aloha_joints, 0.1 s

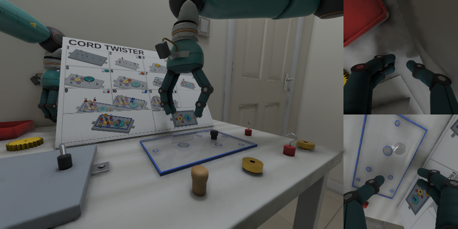R joints 128 63 -79 113 104 -88 37, 464 -103 74, 0 0 -100, 74 67 1, 60, tips 0 -39 145, 12 38 147, -12 38 147. L joints 132 62 -104 70 -68 79 16, 642 258 37, 0 0 -100, 97 -25 0, 20, tips 0 19 146, 12 -18 147, -12 -18 147. Torso joints 309. Base. Head -11 9. Camera 178 -18 109, 97 -19 -16, -19 -98 0
[2.308, 1.089, -1.822, 1.216, -1.185, 1.383, 0.285, 0.16, 0.000, 0.019, 0.146, 0.012, -0.018, 0.147, -0.012, -0.018, 0.147, 2.228, 1.101, -1.371, 1.977, 1.808, -1.541, 0.638, 0.48, 0.000, -0.039, 0.145, 0.012, 0.038, 0.147, -0.012, 0.038, 0.147, 0.309, 0.000, 0.000, 0.000, -0.193, 0.159]

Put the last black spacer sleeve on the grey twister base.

[2.328, 1.106, -1.843, 1.266, -1.179, 1.369, 0.442, 0.16, 0.000, 0.019, 0.146, 0.012, -0.018, 0.147, -0.012, -0.018, 0.147, 2.227, 1.101, -1.371, 1.978, 1.808, -1.541, 0.639, 0.48, 0.000, -0.039, 0.145, 0.012, 0.038, 0.147, -0.012, 0.039, 0.147, 0.310, 0.000, 0.000, 0.000, -0.193, 0.159]
